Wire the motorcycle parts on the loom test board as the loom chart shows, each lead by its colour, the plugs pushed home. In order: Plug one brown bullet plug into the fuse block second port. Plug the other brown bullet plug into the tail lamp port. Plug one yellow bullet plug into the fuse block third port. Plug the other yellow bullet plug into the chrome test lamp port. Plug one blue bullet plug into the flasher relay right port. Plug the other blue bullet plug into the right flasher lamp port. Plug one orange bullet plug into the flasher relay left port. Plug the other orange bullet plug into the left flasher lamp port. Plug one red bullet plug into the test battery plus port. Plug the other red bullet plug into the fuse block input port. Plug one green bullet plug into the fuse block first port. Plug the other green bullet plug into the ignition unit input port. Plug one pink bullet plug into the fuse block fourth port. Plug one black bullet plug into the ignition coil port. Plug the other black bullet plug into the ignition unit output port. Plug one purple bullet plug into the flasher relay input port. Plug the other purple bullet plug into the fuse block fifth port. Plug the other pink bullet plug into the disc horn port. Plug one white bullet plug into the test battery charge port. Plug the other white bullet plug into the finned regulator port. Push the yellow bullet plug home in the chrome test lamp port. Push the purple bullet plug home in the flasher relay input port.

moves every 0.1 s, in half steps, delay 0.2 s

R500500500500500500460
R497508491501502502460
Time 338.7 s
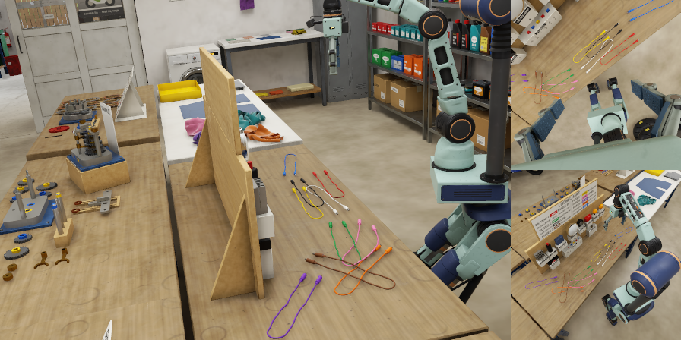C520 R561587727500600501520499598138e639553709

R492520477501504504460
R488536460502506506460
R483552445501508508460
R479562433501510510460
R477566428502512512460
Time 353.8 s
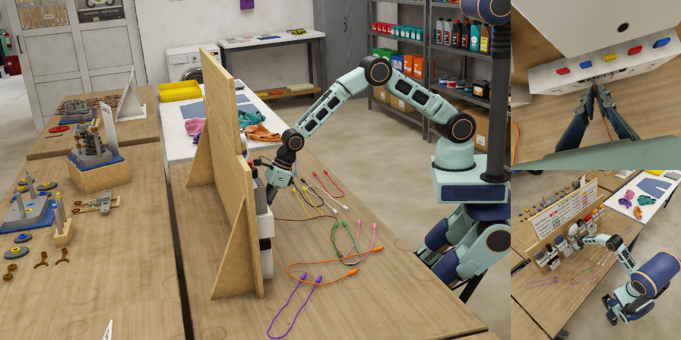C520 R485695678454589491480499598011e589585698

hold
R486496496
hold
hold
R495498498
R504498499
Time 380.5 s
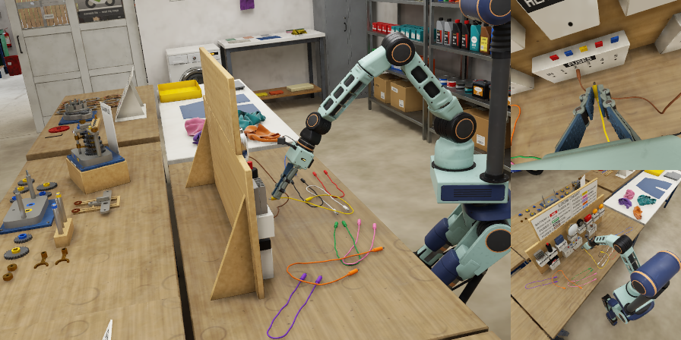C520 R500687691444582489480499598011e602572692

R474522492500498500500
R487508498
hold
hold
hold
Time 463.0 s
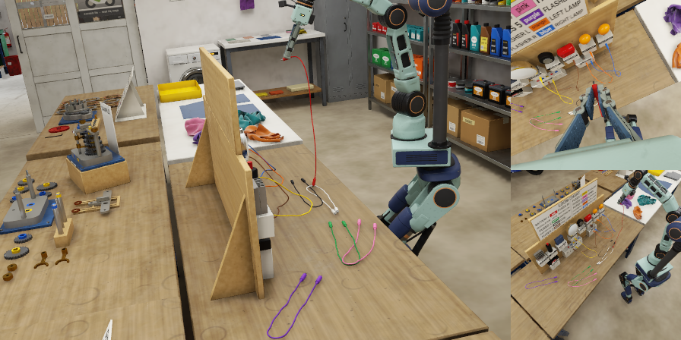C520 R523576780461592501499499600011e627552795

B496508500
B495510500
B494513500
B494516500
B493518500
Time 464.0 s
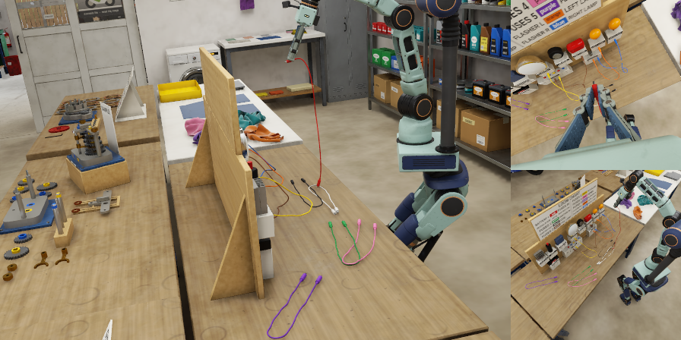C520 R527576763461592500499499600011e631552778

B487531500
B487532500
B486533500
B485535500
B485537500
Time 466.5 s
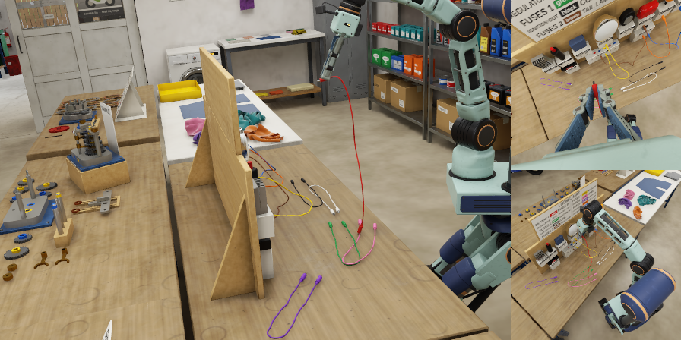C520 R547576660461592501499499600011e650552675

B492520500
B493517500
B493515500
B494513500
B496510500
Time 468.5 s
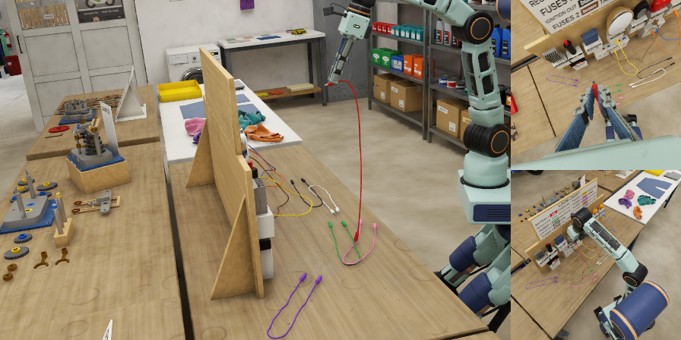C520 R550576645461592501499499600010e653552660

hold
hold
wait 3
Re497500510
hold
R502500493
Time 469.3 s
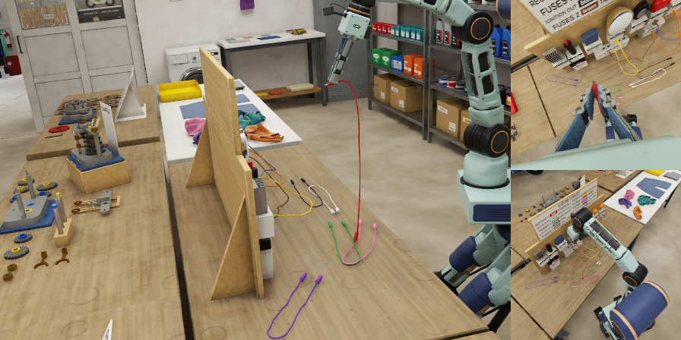C520 R550576645461592501499499600010e653552661

R508500469501498502500
R512500445499496504500
R518500419498492507500
R521500404499490509500
R523500397500490511500
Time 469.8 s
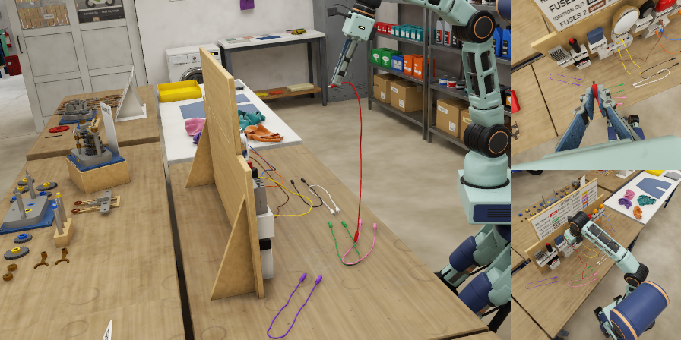C520 R552576634458591499496499600010e656552661

R524500394500490511500
R500500500500500500500
hold
hold
hold
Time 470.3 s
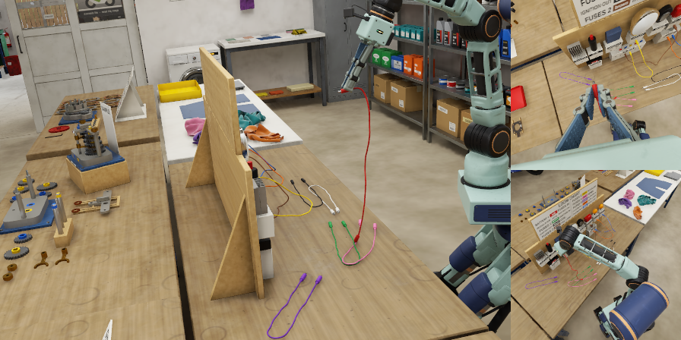C520 R554576623454589497492499600010e658552660

hold
hold
hold
hold
hold
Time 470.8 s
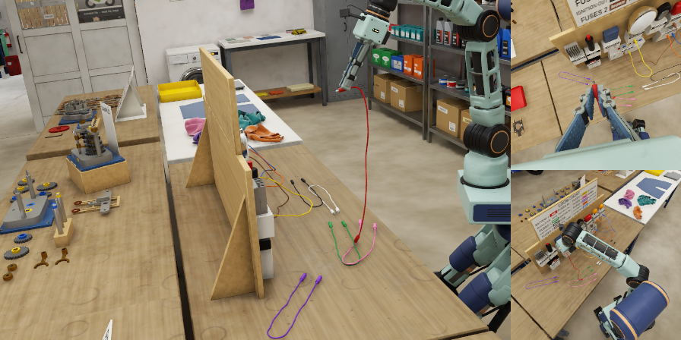C520 R555576622454589498492499600010e658552660

hold
hold
hold
hold
hold
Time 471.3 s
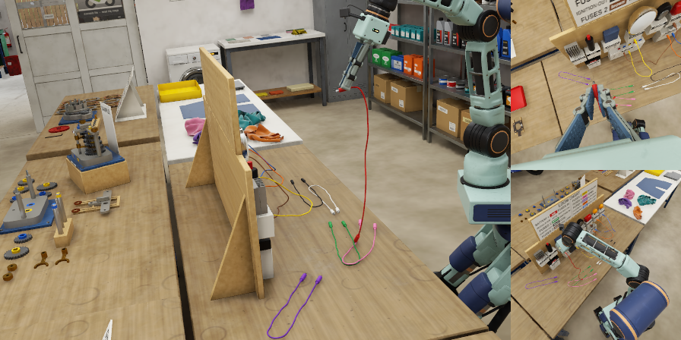C520 R555576622454589498492499600010e658552660

hold
hold
hold
hold
hold
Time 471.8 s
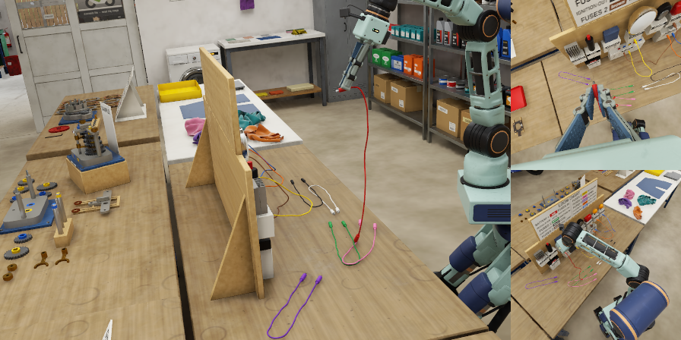C520 R555576622454589498492499600010e658552660

hold
hold
hold
R493500481
R485500458499498498500
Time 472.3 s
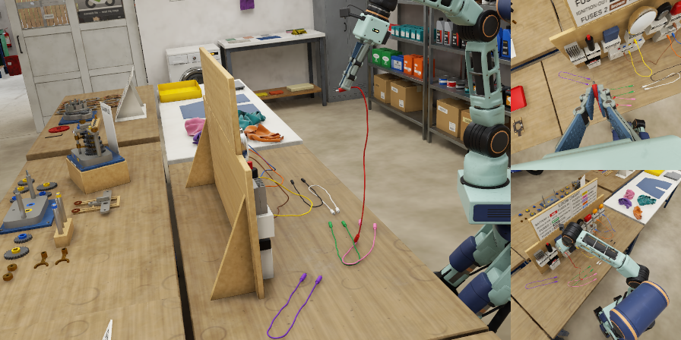C520 R555576622454589498492499600010e658552660

R478502431501496497500
R476502413499496498500
R481502398499494503500
R488502394500492506500
R500504392497490510500
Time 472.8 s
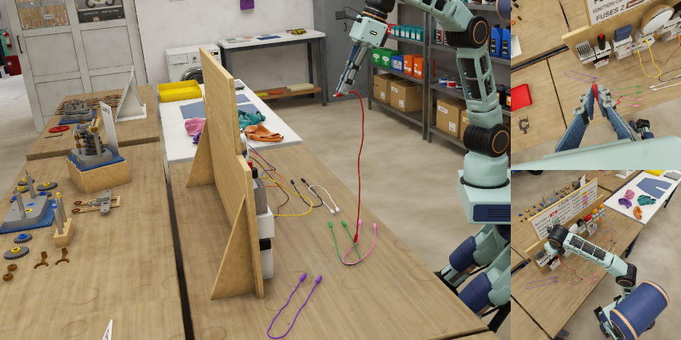C520 R550576603456589496489499599010e644556650

R506510396496490514500
R505528418496492514500
R497552444498492511500
R484576478497494510500
R477592506
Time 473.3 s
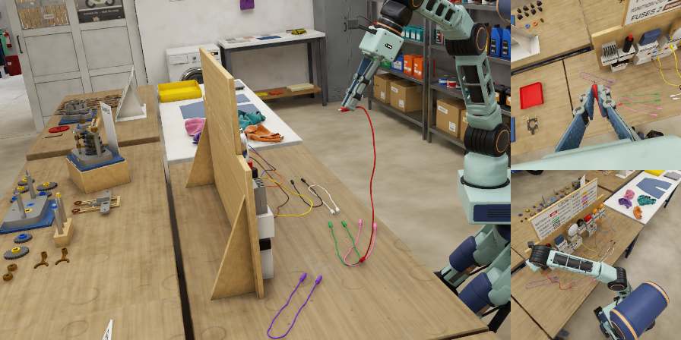C520 R550583579447584492481498598010e644558643

R472600529
R470598540
R470594547
R472592548500500500500
R470592549
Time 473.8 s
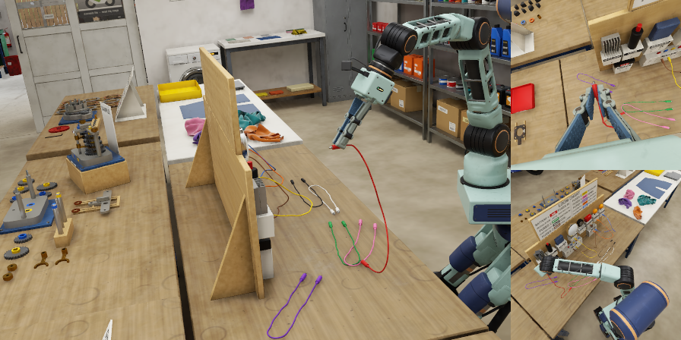C520 R542609585445583490480499598010e648555649

R470592549
R470592549
R470592549499500503500
R470592549
R472592548
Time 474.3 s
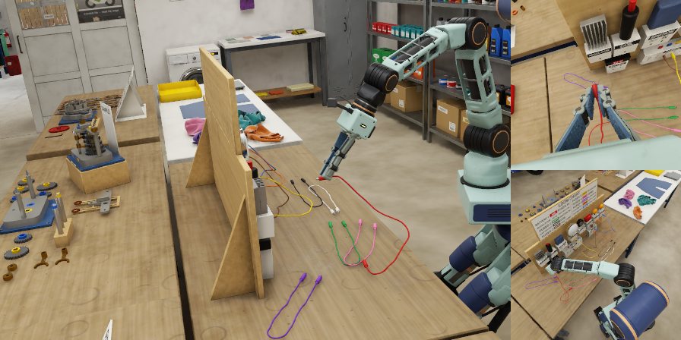C520 R534635598444582489480499598010e645555652

R472590546
R470592547
R470592547
R470592547
R467590544
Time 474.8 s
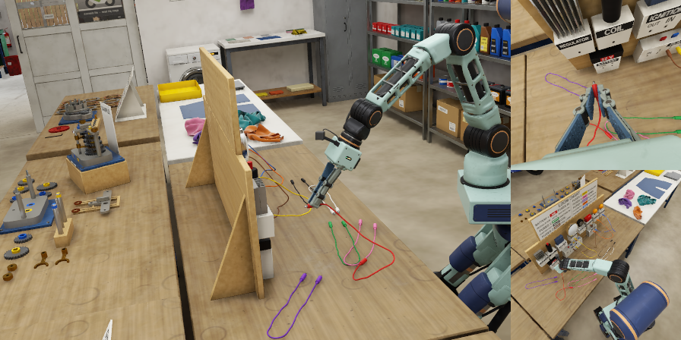C520 R526660611444582489480499598010e634560651

R463592540
R458592536501500502500
R454588531
R453574518
R454558508
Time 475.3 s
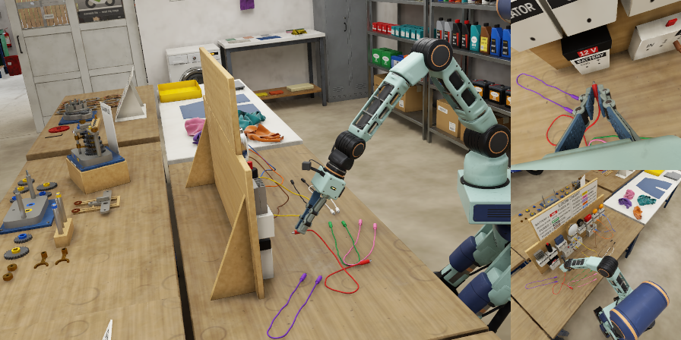C520 R515686622444582489480499598010e617570649

R461540499
R473524497
R486508496
hold
hold
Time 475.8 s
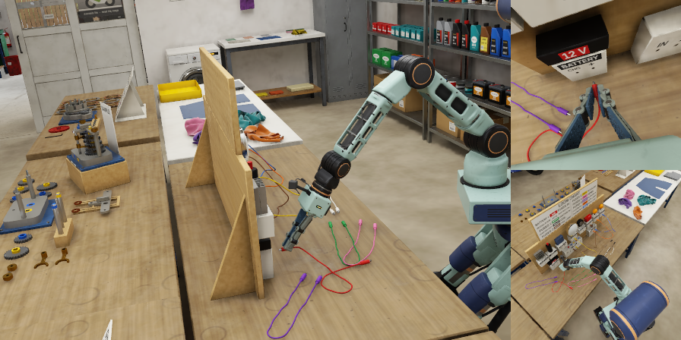C520 R506696622444582489480499598010e607579648

hold
R500500500
R498500501
R484500503
R470498506
R470500504
R477500500
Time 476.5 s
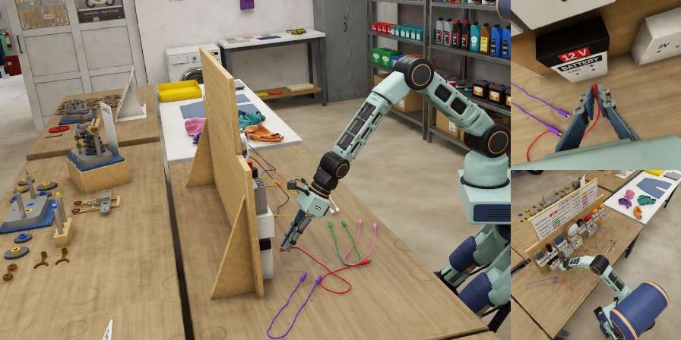C520 R503696622444582489480499598010e605581649

R482500498
R484500497
R484498497
R482496498
R480496497499500503500
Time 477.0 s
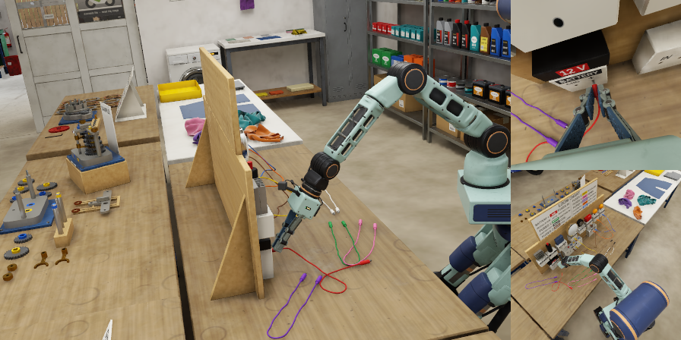C520 R498696622444582489480499598011e602584650

R475496496
hold
hold
hold
R487496498
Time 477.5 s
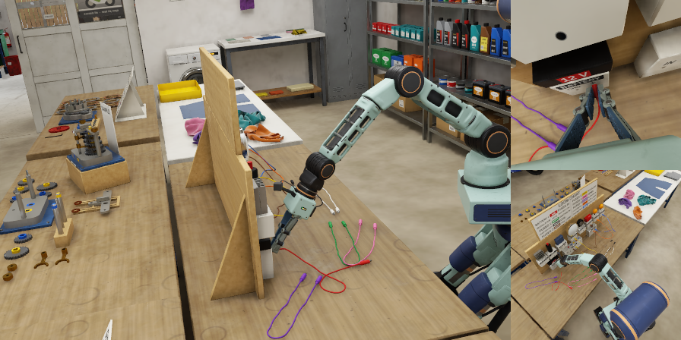C520 R496696622445583489480499598011e601585651

R491496499
R498498501
R503498503
hold
hold
R503498501500500500517
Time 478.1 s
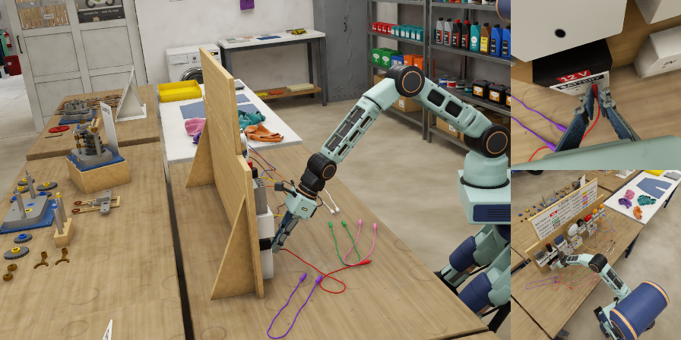C520 R496696622443582489479499598011e602585650

hold
hold
hold
R503498501
R516488503
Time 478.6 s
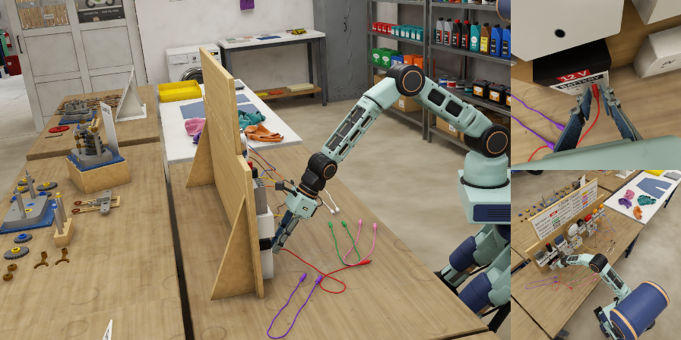C520 R496696622443582489479499598028e602584651

R529478505500504500500
R537474502500514500500
R540478499501524497500
R537484496501532497500
R530490496500536500500
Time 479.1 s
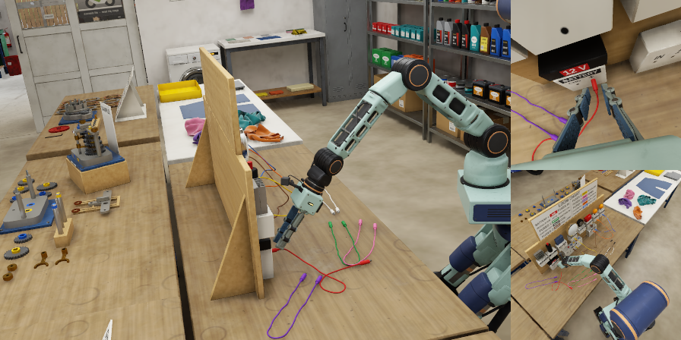C520 R503691623443582493486500599028e610578644

R528492494500536500500
R525492493502536499500
R525494493502538499500
R526496491502538499500
R527496493503536501500
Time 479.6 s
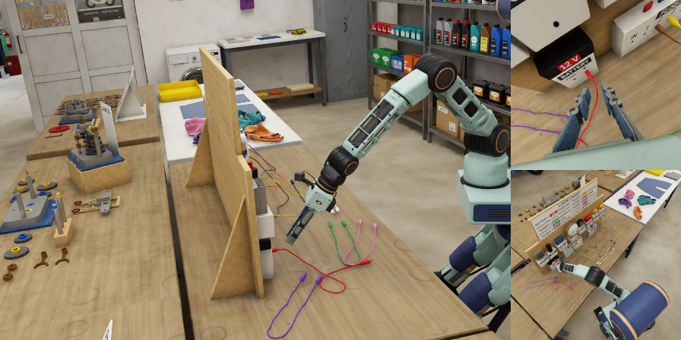C520 R511688621444582511520500598028e620578625

R527496493501536502500
R526496491500536500500
R526498491500536500500
R526500491502536499500
R526498491502536499500
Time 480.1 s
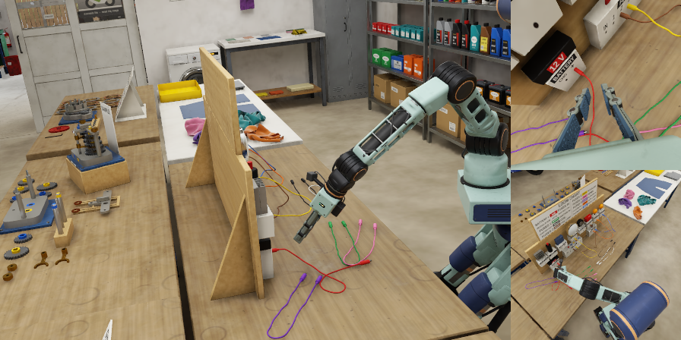C520 R518687619451582530552500585028e626583612

R525498491500536500500
R525498493500538500500
R525500493500538500500
R525500491500536500500
R525500491499534498500
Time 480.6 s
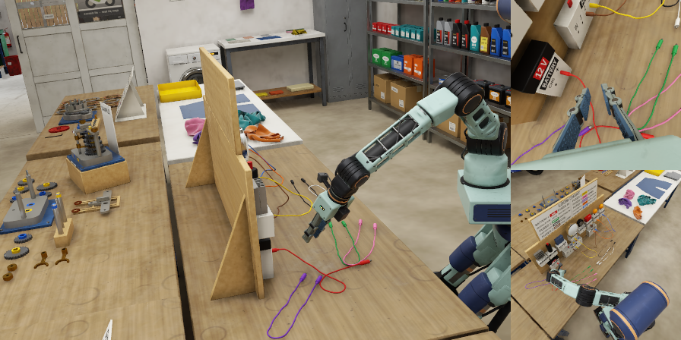C520 R525686617464582545579500562028e627591605

R525500491499534498500
R525500493502536499500
R525500493502536499500
R523500494500536500500
R523500494500536500500
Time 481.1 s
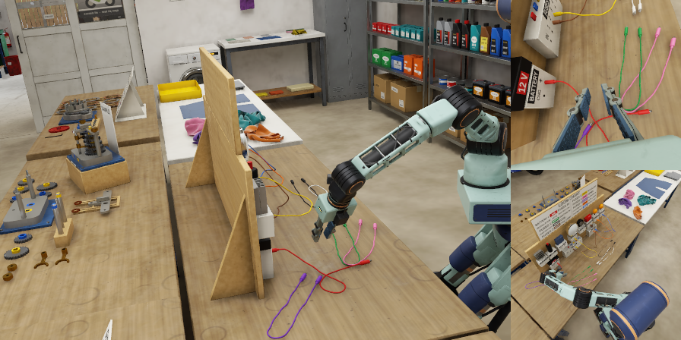C520 R533686615481581555595500532028e623598602

R525502493499538498500
R525502493499538498500
R524502496500536500500
R524500496500536500500
R526500495500536500500
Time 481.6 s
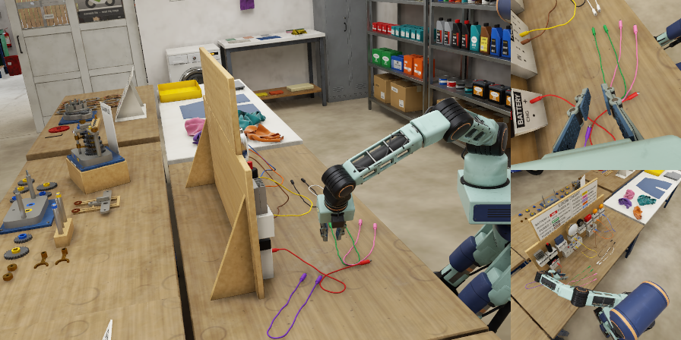C520 R539686613502582558600500497028e617606602

R524502496499536498500
R526502495499536498500
R524502496500536500500
R526502495500536500500
R525502498499536498500
